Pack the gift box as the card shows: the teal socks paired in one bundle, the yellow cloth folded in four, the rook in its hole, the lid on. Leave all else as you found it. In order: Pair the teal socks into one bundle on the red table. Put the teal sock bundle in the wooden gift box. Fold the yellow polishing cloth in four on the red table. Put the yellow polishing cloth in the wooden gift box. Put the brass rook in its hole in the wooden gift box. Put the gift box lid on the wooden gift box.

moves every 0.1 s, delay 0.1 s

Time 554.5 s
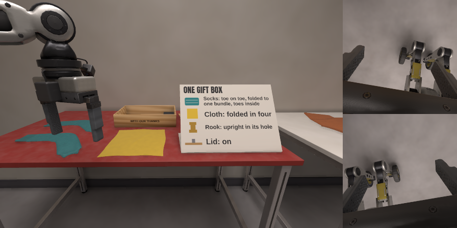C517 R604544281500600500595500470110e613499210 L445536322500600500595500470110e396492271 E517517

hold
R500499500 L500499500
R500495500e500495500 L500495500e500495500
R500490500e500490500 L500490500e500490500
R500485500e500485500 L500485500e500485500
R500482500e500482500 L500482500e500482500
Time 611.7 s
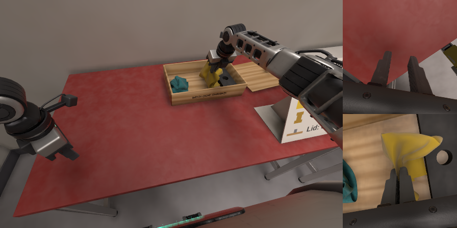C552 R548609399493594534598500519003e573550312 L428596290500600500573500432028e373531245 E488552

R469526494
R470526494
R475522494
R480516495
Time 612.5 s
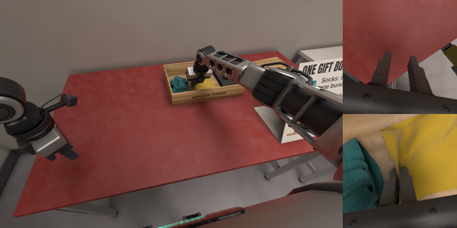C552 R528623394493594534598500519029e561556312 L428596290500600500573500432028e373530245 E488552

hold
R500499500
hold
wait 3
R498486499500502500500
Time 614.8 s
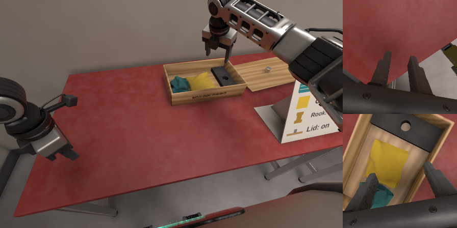C552 R551577386526593526571499430085e577538313 L428596290500600500573500432028e372531245 E488552

R522480496500518500510
R521480497501518500500
R520481496501518499505e501486502
R517484497500515499500
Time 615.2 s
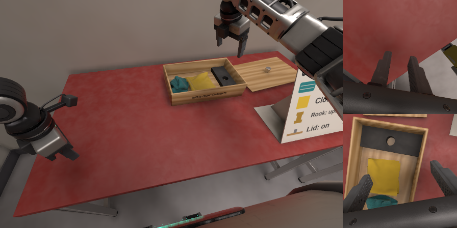C552 R560569384532593518549500413100e577533314 L428596290500600500573500432028e372531245 E488552

R513488497500511500500
R507494499
R503498500500502500500
R500500500
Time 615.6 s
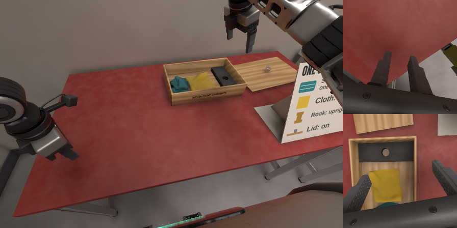C552 R565564384535593514537500407100e578531314 L428596290500600500573500432028e372530245 E488552

hold
hold
hold
B500500502
B500500506
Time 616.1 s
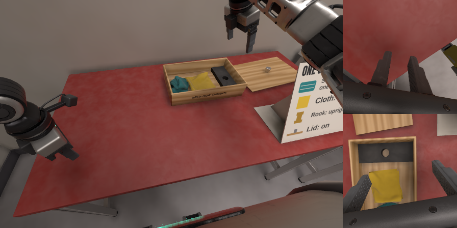C552 R565564383535593514536500407100e577531314 L428596290500600500573500432028e372530245 E488552

B500500513
B500500520
R499499500 B500500527
B500500533
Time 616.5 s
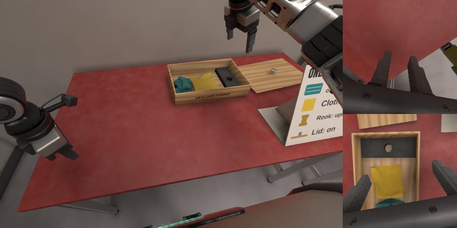C552 R565564383535593514536500407100e576531315 L428596290500600500573500432028e372530243 E488552

R499500500 B500500539
L499500499 B500500545
R499500501 B500500551
B500500556
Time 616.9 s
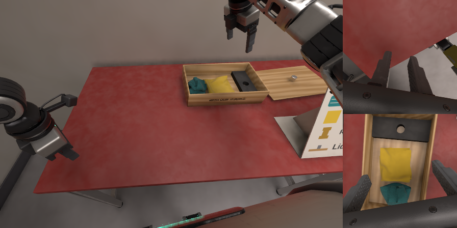C552 R565564384535593514536500407100e575531315 L427596290500600500574500432028e372530242 E488552

R499500500500499500500 B500500561
B500500566
B500500570
B500500573
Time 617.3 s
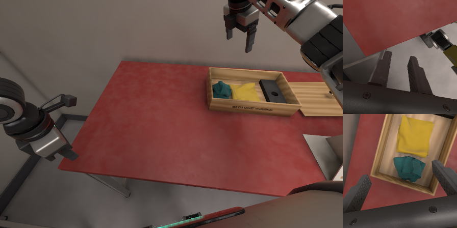C552 R564564384535593514537500407100e574531316 L427596290500600500573500432028e372530241 E488552

L500500500500499500500 B500500577
B500500579
R499499500 B500500581
B500500583
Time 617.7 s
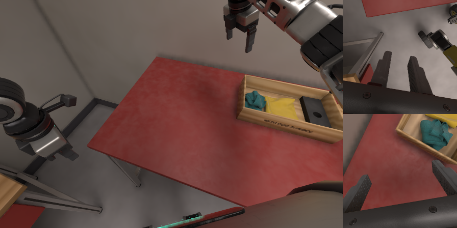C552 R564564384535593514537500407100e574531316 L427596290500600500574500433028e372530240 E488552

B500500584
R500500500 B500500584
B500500583
B500500583
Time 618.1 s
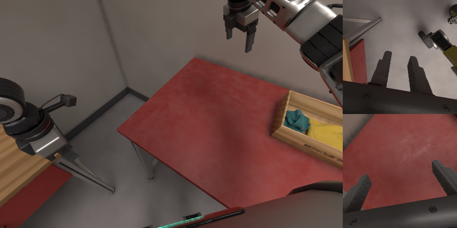C552 R564564384535593514537500407100e574531316 L427596290500600500574500433028e372530240 E488552

B500500582
B500500580
B500500577
B500500574
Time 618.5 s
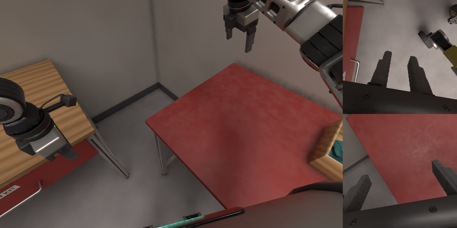C552 R564564384535593514537500407100e574531316 L427596290500600500574500433028e372530241 E488552

B500500571
B500500567
R501500500 B500500562
B500500557
